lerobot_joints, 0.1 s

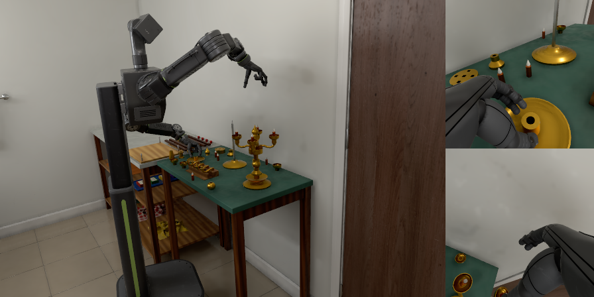R joints 127 32 -113 100 -94 68 -111, 561 -93 483, 0 0 -100, 100 0 0, 81, tips 13 -11 103, 20 89 104, 5 90 105, -8 34 56, -18 33 50. L joints -25 36 14 88 91 -52 -33, 341 364 34, -4 -55 -84, -100 9 0, 35, tips 13 -15 105, 20 -62 106, 5 -63 105, -9 -34 55, -18 -33 50. Torso joints 860. Base. Camera -88 -1663 695, 27 92 -29, 95 -30 -6
{"right_j1.pos": 126.9, "right_j2.pos": 31.5, "right_j3.pos": -112.5, "right_j4.pos": 100.0, "right_j5.pos": -94.2, "right_j6.pos": 67.8, "right_j7.pos": -110.6, "right_grip.pos": 100, "right_thumb_x.pos": 12.6, "right_thumb_y.pos": -10.6, "right_thumb_z.pos": 103.2, "right_index_x.pos": 19.9, "right_index_y.pos": 88.9, "right_index_z.pos": 104.3, "right_middle_x.pos": 5.2, "right_middle_y.pos": 89.6, "right_middle_z.pos": 105.3, "right_ring_x.pos": -8.3, "right_ring_y.pos": 34.0, "right_ring_z.pos": 55.9, "right_little_x.pos": -18.3, "right_little_y.pos": 33.1, "right_little_z.pos": 50.1, "left_j1.pos": -24.8, "left_j2.pos": 35.9, "left_j3.pos": 14.2, "left_j4.pos": 87.6, "left_j5.pos": 91.1, "left_j6.pos": -51.8, "left_j7.pos": -32.6, "left_grip.pos": 43, "left_thumb_x.pos": 12.8, "left_thumb_y.pos": -15.3, "left_thumb_z.pos": 104.7, "left_index_x.pos": 19.7, "left_index_y.pos": -62.4, "left_index_z.pos": 105.6, "left_middle_x.pos": 5.4, "left_middle_y.pos": -62.7, "left_middle_z.pos": 105.3, "left_ring_x.pos": -8.7, "left_ring_y.pos": -33.6, "left_ring_z.pos": 55.5, "left_little_x.pos": -18.3, "left_little_y.pos": -33.2, "left_little_z.pos": 50.4, "t1.pos": 859.9, "forward.pos": 0.0, "left.pos": 0.0, "turn_left.pos": 0.0}

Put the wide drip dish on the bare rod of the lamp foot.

{"right_j1.pos": 126.9, "right_j2.pos": 31.5, "right_j3.pos": -112.5, "right_j4.pos": 100.1, "right_j5.pos": -94.3, "right_j6.pos": 67.8, "right_j7.pos": -110.6, "right_grip.pos": 100, "right_thumb_x.pos": 12.5, "right_thumb_y.pos": -10.3, "right_thumb_z.pos": 103.3, "right_index_x.pos": 19.9, "right_index_y.pos": 89.0, "right_index_z.pos": 104.3, "right_middle_x.pos": 4.8, "right_middle_y.pos": 89.6, "right_middle_z.pos": 105.3, "right_ring_x.pos": -8.0, "right_ring_y.pos": 34.0, "right_ring_z.pos": 55.7, "right_little_x.pos": -18.2, "right_little_y.pos": 33.2, "right_little_z.pos": 50.1, "left_j1.pos": -24.3, "left_j2.pos": 34.6, "left_j3.pos": 12.9, "left_j4.pos": 86.8, "left_j5.pos": 89.8, "left_j6.pos": -50.6, "left_j7.pos": -33.3, "left_grip.pos": 33, "left_thumb_x.pos": 12.8, "left_thumb_y.pos": -19.2, "left_thumb_z.pos": 104.7, "left_index_x.pos": 19.7, "left_index_y.pos": -56.4, "left_index_z.pos": 105.6, "left_middle_x.pos": 5.4, "left_middle_y.pos": -57.7, "left_middle_z.pos": 105.3, "left_ring_x.pos": -8.8, "left_ring_y.pos": -33.7, "left_ring_z.pos": 55.4, "left_little_x.pos": -18.1, "left_little_y.pos": -33.2, "left_little_z.pos": 50.5, "t1.pos": 859.9, "forward.pos": -0.1, "left.pos": 0.0, "turn_left.pos": 0.0}
